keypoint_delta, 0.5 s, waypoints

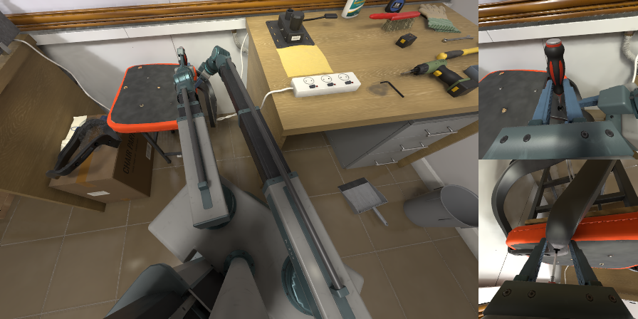R -233 619 786, -63 74 21, -27 4 -96, 47. L -268 523 795, -21 34 92, 98 0 22, 20. Camera 1211, 0 89 45, 100 0 0

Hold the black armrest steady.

R500501500500500494503498511 L496503502486504495525503505
